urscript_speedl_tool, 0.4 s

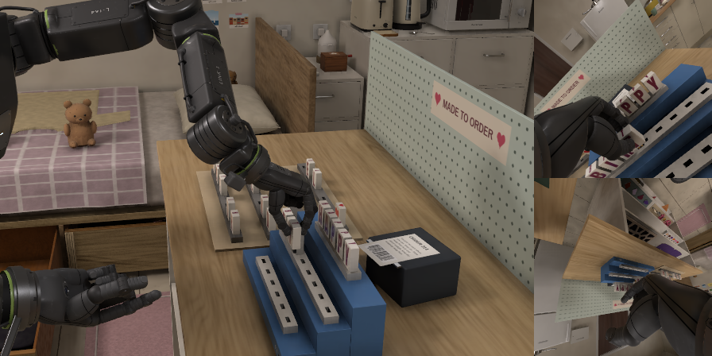R -130 402 648, 96 -25 13, 9 71 70, 29, tips 12 11 104, 12 68 105, 5 37 62, -9 34 56, -18 33 50. L 50 494 987, 14 99 4, -97 15 -20, 10, tips 12 -26 104, 20 -48 106, 5 -49 105, -8 -35 47, -18 -35 43. Base. Camera 627, 0 38 92, 100 -1 0

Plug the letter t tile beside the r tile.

speedl(in_tool([-0.001, 0.001, 0.001, 0.00, 0.00, 0.00]), a=5) # right
rq_move(163) # right
set_thumb([0.000, 0.000, 0.000]) # right
set_index([0.000, 0.000, 0.000]) # right
set_middle([0.000, 0.000, 0.000]) # right
set_ring([0.000, 0.000, 0.000]) # right
set_little([0.000, 0.000, 0.000]) # right
speedl(in_tool([0.003, -0.016, 0.009, 0.00, 0.00, 0.00]), a=5) # left
rq_move(255) # left
set_thumb([0.000, 0.000, 0.000]) # left
set_index([0.000, 0.000, 0.000]) # left
set_middle([0.000, 0.000, 0.000]) # left
set_ring([0.000, 0.000, 0.000]) # left
set_little([0.000, 0.000, 0.000]) # left
set_base([0.000, 0.000, 0.000])
